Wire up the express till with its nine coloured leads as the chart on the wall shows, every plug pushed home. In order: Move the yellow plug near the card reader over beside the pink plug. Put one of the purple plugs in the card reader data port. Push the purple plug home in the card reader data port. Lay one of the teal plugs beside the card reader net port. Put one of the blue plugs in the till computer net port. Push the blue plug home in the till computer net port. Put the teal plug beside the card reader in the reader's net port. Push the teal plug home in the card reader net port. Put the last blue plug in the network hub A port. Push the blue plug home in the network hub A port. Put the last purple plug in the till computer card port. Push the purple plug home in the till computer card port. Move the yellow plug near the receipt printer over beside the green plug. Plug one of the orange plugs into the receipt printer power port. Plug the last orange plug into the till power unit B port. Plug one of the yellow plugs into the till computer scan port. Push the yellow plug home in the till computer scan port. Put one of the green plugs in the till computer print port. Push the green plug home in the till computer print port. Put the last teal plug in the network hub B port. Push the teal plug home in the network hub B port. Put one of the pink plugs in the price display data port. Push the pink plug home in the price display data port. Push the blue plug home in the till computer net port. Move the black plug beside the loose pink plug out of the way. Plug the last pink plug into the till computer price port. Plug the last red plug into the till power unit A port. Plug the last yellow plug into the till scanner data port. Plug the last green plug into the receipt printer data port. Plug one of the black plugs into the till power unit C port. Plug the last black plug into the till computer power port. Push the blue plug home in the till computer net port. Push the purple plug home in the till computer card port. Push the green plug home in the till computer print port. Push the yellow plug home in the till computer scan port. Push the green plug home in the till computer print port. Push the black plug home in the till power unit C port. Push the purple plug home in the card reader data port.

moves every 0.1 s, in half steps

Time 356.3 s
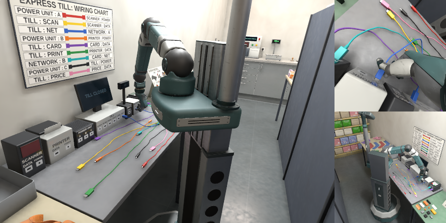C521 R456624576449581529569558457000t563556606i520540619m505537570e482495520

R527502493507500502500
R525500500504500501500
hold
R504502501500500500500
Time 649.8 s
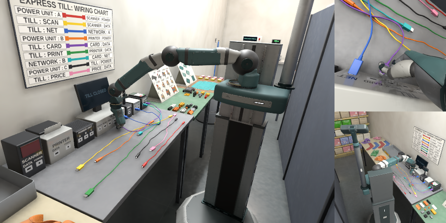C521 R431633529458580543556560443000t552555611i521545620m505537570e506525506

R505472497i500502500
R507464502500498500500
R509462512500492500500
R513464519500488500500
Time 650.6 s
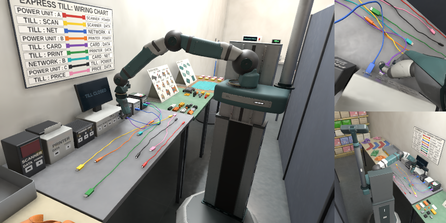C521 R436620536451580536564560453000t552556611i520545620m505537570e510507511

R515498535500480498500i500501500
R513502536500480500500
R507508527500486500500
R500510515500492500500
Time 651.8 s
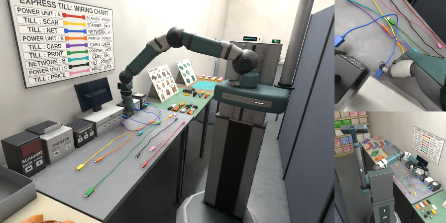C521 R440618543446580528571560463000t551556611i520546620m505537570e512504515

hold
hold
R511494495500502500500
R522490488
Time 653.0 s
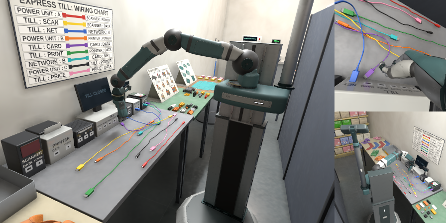C521 R436620524463580548549560437000t551556611i520546620m505537570e508507504

R490504476500516500500
R498500490500506500500
R500500500
hold
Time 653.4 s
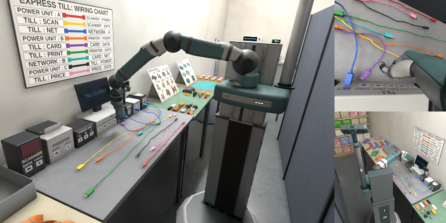C521 R435620522466580549545560434000t551556611i520546620m505537570e508508502

Rt496499503
Rt503497502
hold
hold
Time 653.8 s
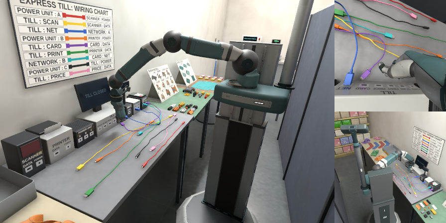C521 R435620522466580549546560434000t552554613i520546620m505537570e508509502

hold
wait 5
Rt494503500
hold
hold
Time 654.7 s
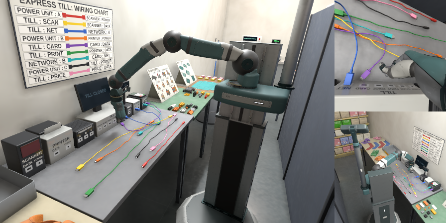C521 R435620522466580549546560434000t548555613i520546620m505537570e508509502

hold
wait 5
Rt495500501
hold
Rt496500501
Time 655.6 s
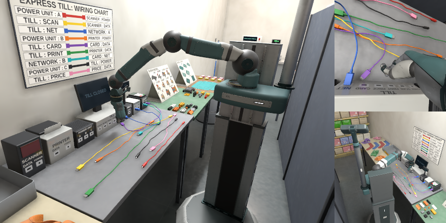C521 R435620522466580549546560434000t543556614i520546620m505537570e508509502

hold
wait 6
Rt505500499
hold
Rt505500499
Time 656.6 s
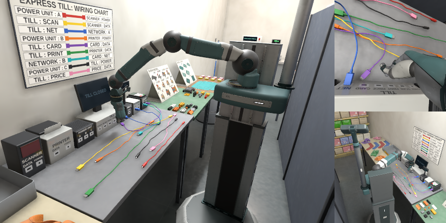C521 R435620522466580549546560434000t546556614i520546620m505537570e508509502

Rt504501499
Rt504501498
Rt504501498
hold
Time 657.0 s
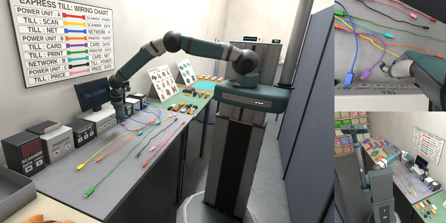C521 R435620522466580549546560434000t552557611i520546620m505537570e508509502

hold
Rt498499501
Rt504500499
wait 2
Rt503501498
hold
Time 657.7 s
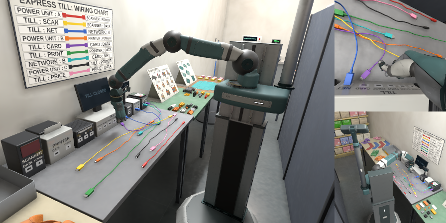C521 R435620522466580549546560434000t557557610i520546620m505537570e508509502

hold
hold
hold
R507498519500490500500
R512496538500478500500
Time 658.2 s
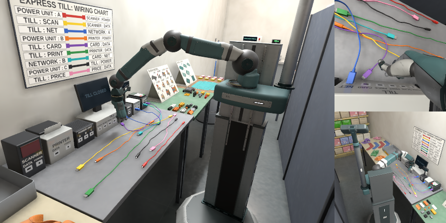C521 R436620525463580548549560437000t558558609i520546620m505537570e508508503

R515494550500472500500
R516494554500472500500
R516494554500472500500
R516494554500472500500
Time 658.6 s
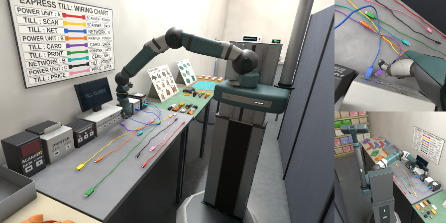C521 R438619535455580540560560447000t558558609i520546620m505537570e510505510

R514496548500474500500
R510500539500478500500
R502510526500486500500
R493520514
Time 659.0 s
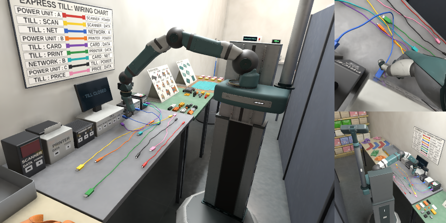C521 R440620543449580532568560458000t558558609i520546620m505537570e511504514

R492522508
R497522503
R498518500
R500516500
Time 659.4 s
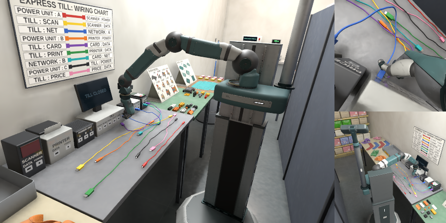C521 R439624544449580532568560457000t558558609i520545619m505537570e510509515

Ri501500500
hold
Ri502499500
hold
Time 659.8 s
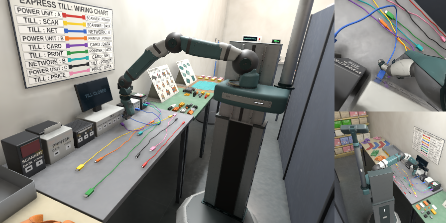C521 R439625544449580532567560457000t558558609i521545620m505537570e510510515

R500500500
Ri499499500
Rt490499504i498499500
Ri498499500
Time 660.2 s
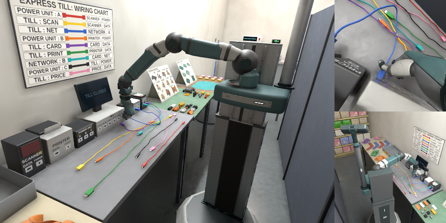C521 R439625544449580532567560457000t556558609i521545620m505537570e510510515

Ri498500500
Rt494498502
Rt499499498i500502499
Rt500494500i501503499
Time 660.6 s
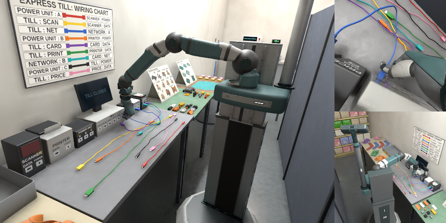C521 R439625544449580532567560457000t549558610i520545619m505537570e510510515

Rt501492501i503504500
Rt501492501
Rt501496499i503502502
Rt500502497i501500503
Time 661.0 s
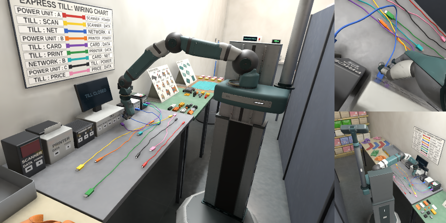C521 R439625544449580532567560457000t551552609i522547619m505537570e510510515

hold
hold
Rt494509503i497496497
Rt494505505i497495495
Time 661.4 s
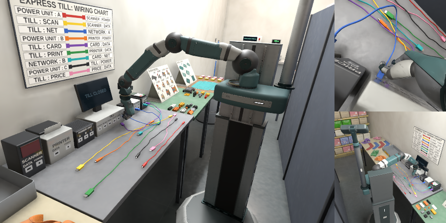C521 R439625544449580532567560457000t549558609i521545620m505537570e510510515

R498500500t494504505i498496495
R496500501t499501502i500499498
R494502501t499498501i501503502
R494502501t499493501i502505505
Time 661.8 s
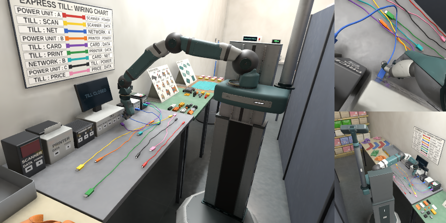C521 R439625544449580532567560457000t547562609i520544618m505537570e510510515

Rt501483504i503506506
Rt502481504i504506505
Rt503481504i502505503
Rt503485502i499501500
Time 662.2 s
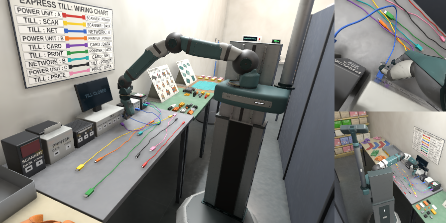C521 R439624544449580532567560457000t549554608i523549623m505537570e510510515

hold
R493502504t496510503i497494495
R496504501500498500500t496522498i498494494
R498500500t494524497i499496497
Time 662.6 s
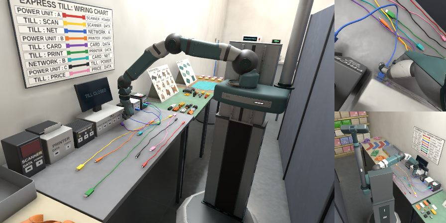C521 R438625544449580532567560457000t550554611i520545619m505537570e510511515

R496498501t492525491i500498498
Rt491518491i501498500
R496500501t495503496i501498500
Rt499481507i501498501
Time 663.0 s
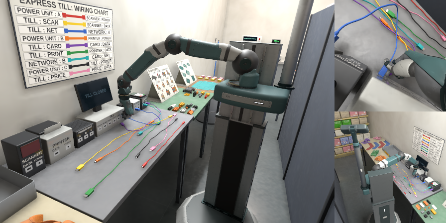C521 R437625544449580532568560458000t546571605i521545619m505537570e510512515

Rt499482508i500498501
Rt499482507
Rt501487509i499503500
Rt503485508i499505499
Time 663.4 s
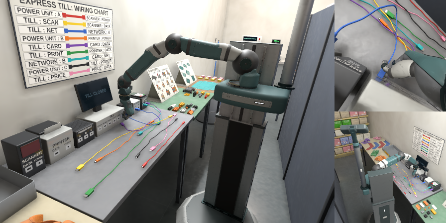C521 R438625544449580532568560457000t548562607i520544619m505537570e510511515

Rt504483508i498509500
Rt504482506i499504500
Rt504483505i500499501
Rt502486503i501496500
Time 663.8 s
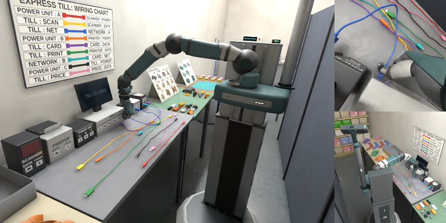C521 R437625544449580532567560457000t553547612i519548620m505537570e510511515

Rt501500499
Rt501509499
Rt503511498
Rt504508499
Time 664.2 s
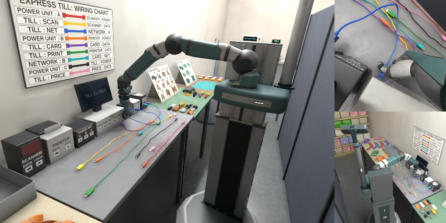C521 R437625544449580532567560458000t555554610i520546619m505537570e510512515

hold
Rt502502499
hold
hold
Rt500501500
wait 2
